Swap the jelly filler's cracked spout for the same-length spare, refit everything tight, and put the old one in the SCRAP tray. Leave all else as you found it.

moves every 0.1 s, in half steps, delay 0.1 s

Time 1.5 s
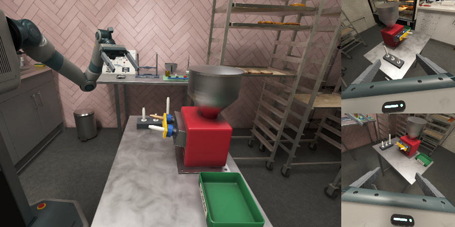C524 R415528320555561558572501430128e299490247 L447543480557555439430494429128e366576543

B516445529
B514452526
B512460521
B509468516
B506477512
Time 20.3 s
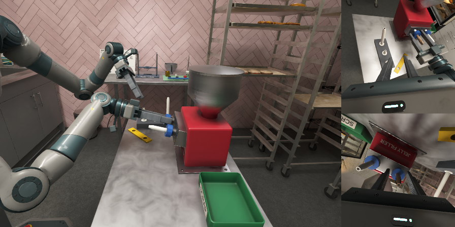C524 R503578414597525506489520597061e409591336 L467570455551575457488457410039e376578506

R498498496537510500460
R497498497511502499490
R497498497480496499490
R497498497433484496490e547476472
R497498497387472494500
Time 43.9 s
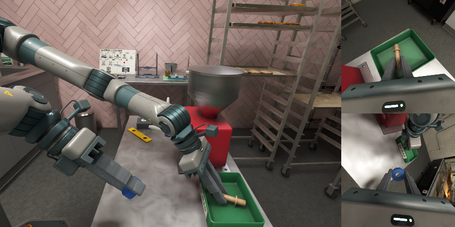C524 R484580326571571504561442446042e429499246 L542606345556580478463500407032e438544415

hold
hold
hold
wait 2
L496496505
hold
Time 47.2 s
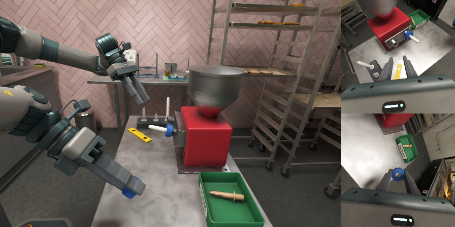C524 R484580327571571504561442446042e429499246 L476564426557578473457500410036e405544512

L455558637496502492500
L450566628496502489500
L450568619495502488500
L453562599495500491500
L461548577496500492500
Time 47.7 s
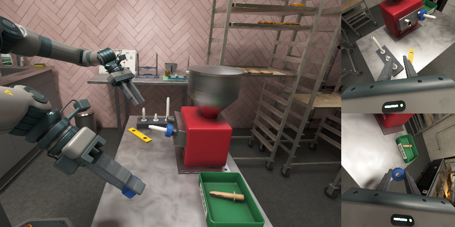C524 R484580327571571504561442446042e429499246 L466578454561573469455500411036e369536534

L476528545
hold
hold
hold
L498498499
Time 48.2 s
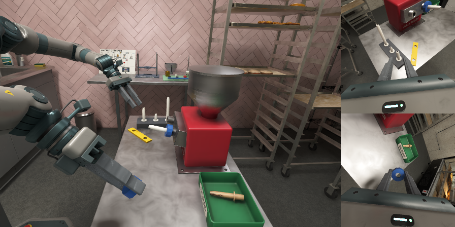C524 R484580327571571504561442446042e429499246 L463583462563571468455500411036e356529539

hold
hold
hold
L501500496
hold
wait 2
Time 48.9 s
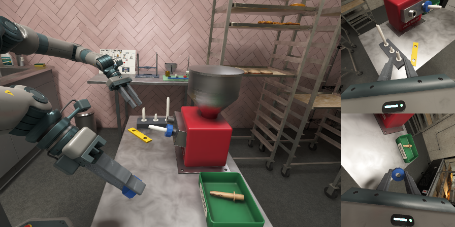C524 R484580327571571504561442446042e429499246 L463583462563571468455500411036e356529539

hold
L515516489
L532534480
L541546477
L539542478
L531534482
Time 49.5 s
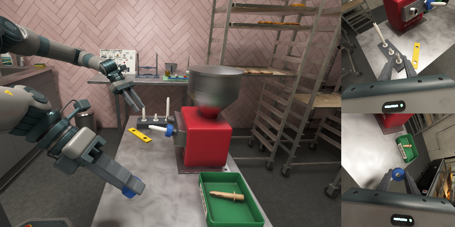C524 R484580327571571504561442446042e429499246 L468589459563571468455500411036e361535537

L526528485
L516518490
hold
hold
L498498499500500500464
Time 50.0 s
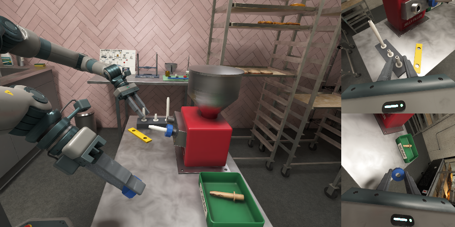C524 R484580327571571504561442446042e429499246 L473594457563571468455500411036e365542533

hold
hold
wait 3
L498480499
L498458499e508478506
L498434496504504495500
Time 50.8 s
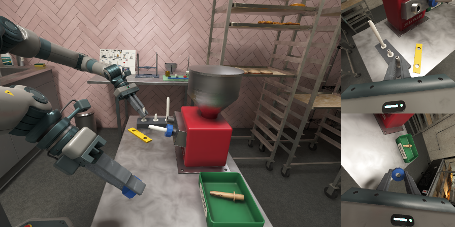C524 R484580327571571504561442446042e429499246 L473593457563571468455500411013e365542533

L497422487509512492500
L500428469523528482500
L504444451535544474500
L506462437544554466500
L505474431548560465500
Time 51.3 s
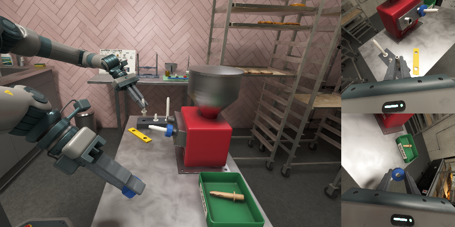C524 R484580327571571504561442446042e429499246 L473580453565569467444513418013e369537534

L504478430549560463500
L504482430549562463500
L504484430549562460500
L502486432549562460500e544498482
L502488432548562462500
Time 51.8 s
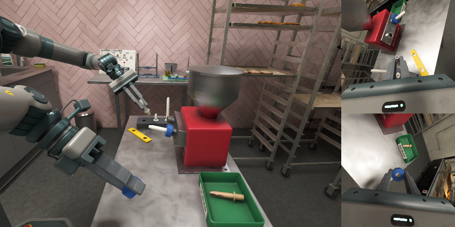C524 R484580327571571504561442446042e429499246 L475575438567564462426554460013e377539530

L502488432549560463500
L502492432549560463500
L504494430551560461500
L502496432551562461500
L504496433549560463500
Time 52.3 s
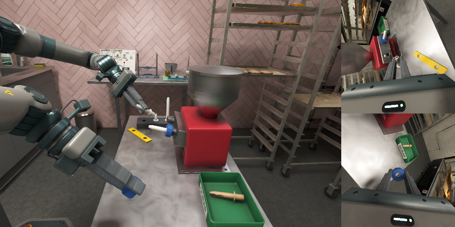C524 R484580327571571504561442446042e429499246 L476574424566561455439578516013e387539526

L511498437547556466500
L522502446541550469500
L535506461529536478500
L541510479517522486500e538488477
L530506492
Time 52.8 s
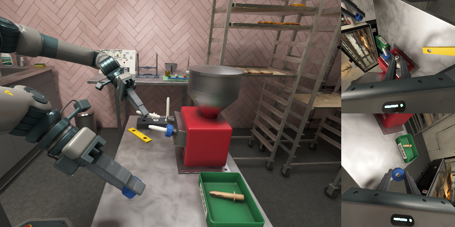C524 R484580326571571504561442446042e429499246 L480574412561561450473576559013e398536520

hold
hold
L499498502
hold
hold
hold
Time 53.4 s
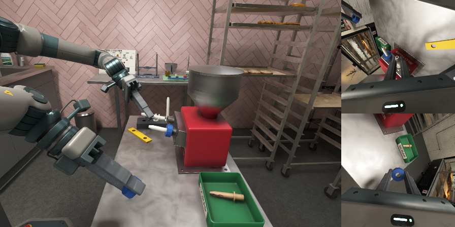C524 R484580326571571504561442446042e429499246 L484575411561561449478575563013e401535519

L498498499
L503500500
L507500501
L510502501502500501500
L510502501
L510502501
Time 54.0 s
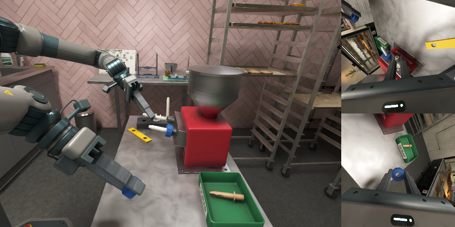C524 R484580326571571504561442446042e429499246 L486576411561561449478574563013e401535519

L512502502
L512502502
L513502500
L513502500
L511502499
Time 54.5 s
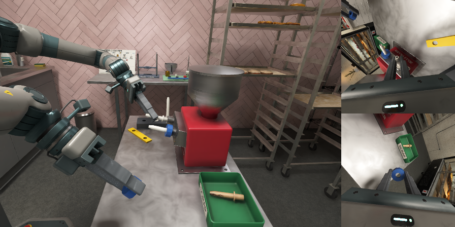C524 R484580326571571504561442446042e429499246 L489577411560561449478574563013e403535518

L511502499
L511502499
L511502499
L511502499
L510502501
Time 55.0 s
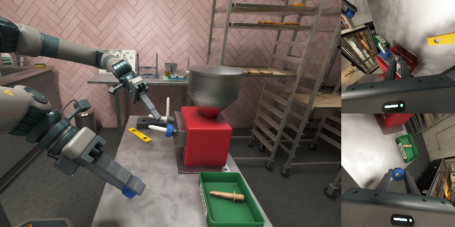C524 R484580327571571504561442446042e429499246 L492577411561561449478574563013e404535517

hold
L503500500
hold
L503500500500500500500
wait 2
L498498499
hold
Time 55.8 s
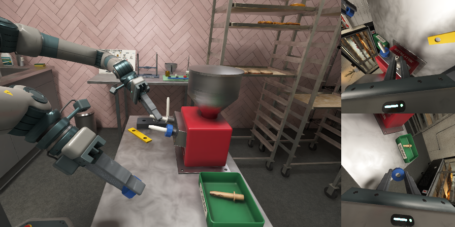C524 R484580327571571504561442446042e429499246 L492577411560561449478574563013e404535516

hold
hold
hold
L497498500
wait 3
L498498499500500500521
hold
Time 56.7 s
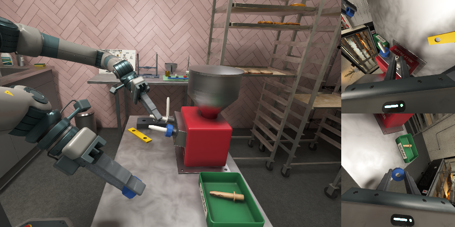C524 R484580326571571504561442446042e429499246 L492577411560561449478574563013e404535516

hold
hold
R497498510498498499500 L493492505
R494494542491494492500 L480478517
R490492578483490486500 L466468531497496503522
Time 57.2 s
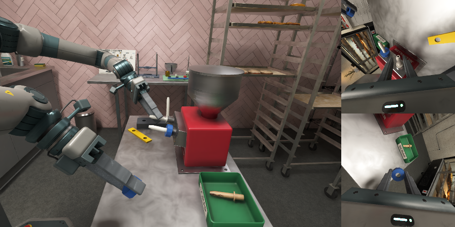C524 R484580327571570504561441447042e429499246 L492577411560562449478574563034e404535516

R487488615474486478500 L456468547488484511500
R485486636469482474500 L454480552478470523500
R483484648468480473500 L455498551468458536500
R482484649468480473500 L460512548463450544500
R482484649466480472500 L463522544460444548500
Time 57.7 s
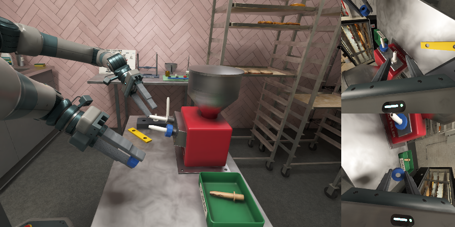C524 R482578352581559500555424467042e447501274 L484573421560564452457577547056e396533523

R482484649466480472500 L464526543459442549500
R481484651468480470500 L464532540457442548500
R481482651469480472500 L464536540457442548500e464512515
R481482651468480473500 L464540540459442549500e466508516
R482482649468480473500 L464542540459442549500e464506515
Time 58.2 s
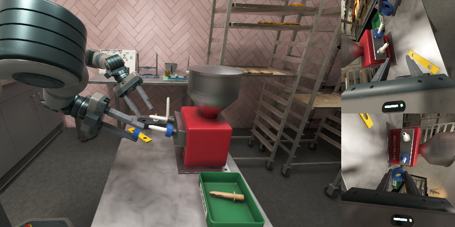C524 R478575384591540500540409494042e455504318 L476580430556570456421562498056e387536527

R484486643469480474500 L464546540459442549500e462508515
R494488628472482477500 L464548540459442549500
R517496592480488483500 L464552537459442549500
R532502555488492490500 L466550537461444546500
R530504523 L470544530467450540500
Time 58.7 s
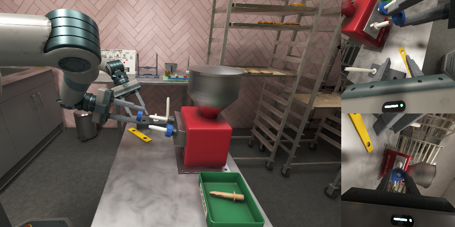C524 R478573411597525504524404517042e449505350 L469590439548575455417523449056e379537530

L477534525473462532500
L484520513485476518500
hold
hold
L498498499500500500500
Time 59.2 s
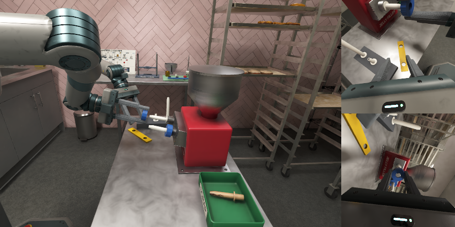C524 R481573413597524506523404519042e449504352 L465596443545577454429500430056e373538532

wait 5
R498498496
hold
hold
hold
R515502497
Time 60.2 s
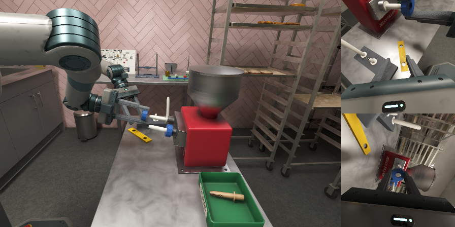C524 R481573413597524506523404519042e449504352 L465596443545577454428500430056e373538532

R534506497
R548510499
R552510500
R560512500
R565512500
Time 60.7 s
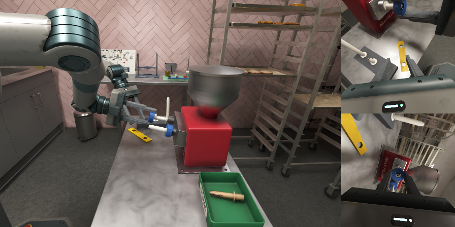C524 R489575413597524505523404519042e449505350 L465596443545577454428500430056e373538532

R560510500
R550508500
R537506500
R528504500
R517500498
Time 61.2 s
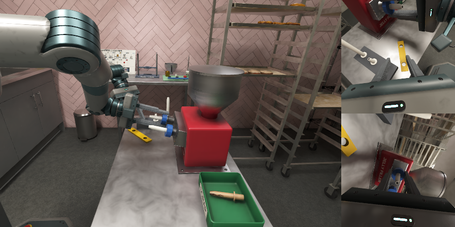C524 R501578414597524506523404519042e450505348 L465596443545577454428500430056e373538532

R507498498508502499500
R498498499548512501500
R498498499594524503500
R498498499628532506500
R498498499643536507500
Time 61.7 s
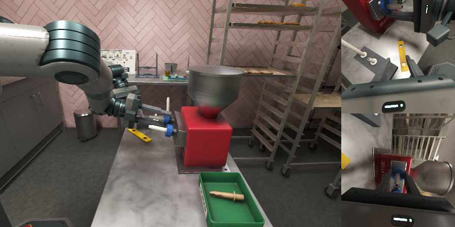C524 R502578414597524505525404486042e451510344 L465596443545577454428500430056e373538532

R498498499648536507500
R500496497648536507500
R500496497648536507500
R500496497648536507500
R500496497648536507500
